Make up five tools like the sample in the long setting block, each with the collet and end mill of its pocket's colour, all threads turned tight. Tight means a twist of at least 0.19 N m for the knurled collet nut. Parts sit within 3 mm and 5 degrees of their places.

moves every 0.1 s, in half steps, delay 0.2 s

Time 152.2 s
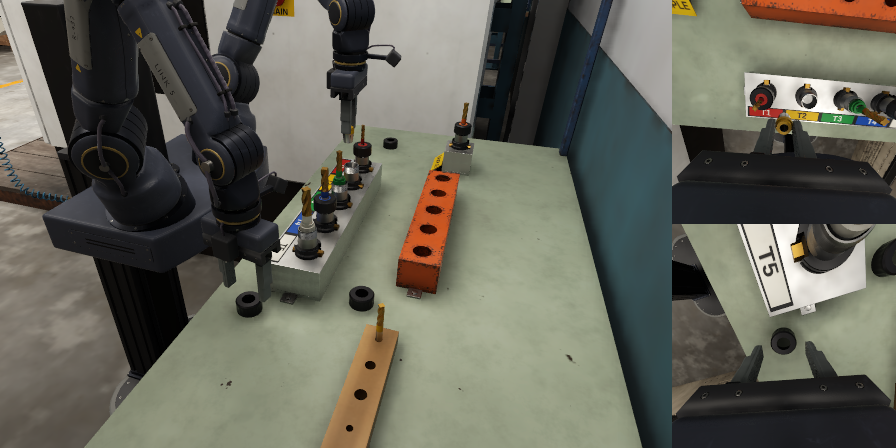C532 R464621390500600499587500451060e429495410 L507589480499600501470501405024e473498540

L501524485
L500514498
L498504502
hold
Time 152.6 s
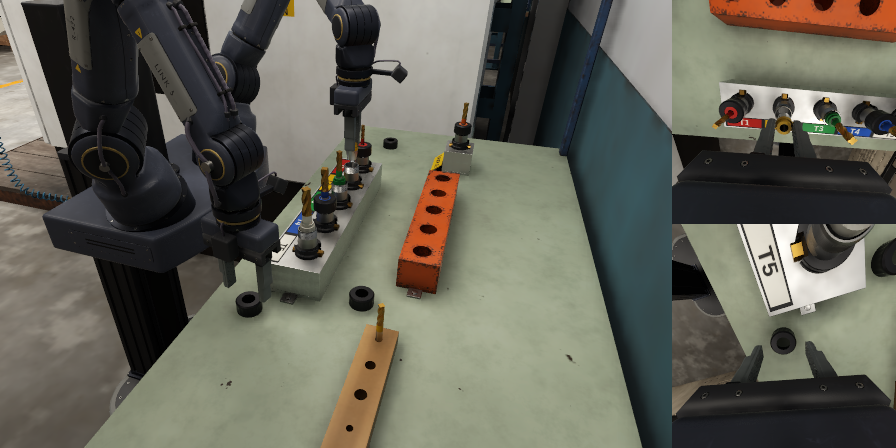C532 R464621390500600499587500451060e429495410 L508594472500600501470500405024e478500535

hold
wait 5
R498506502 L498504502
R498516502 L498510502
R498528500 L498516502
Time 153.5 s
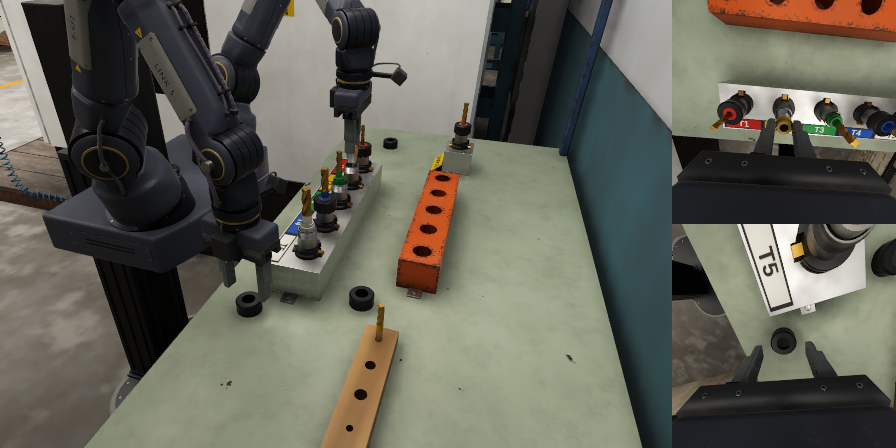C532 R464621390500600499587500451060e429495410 L508594472500600500469500405024e478500535

R498532500 L498518500
R498526500 L498520500
R498518500 L498522500
L498520502
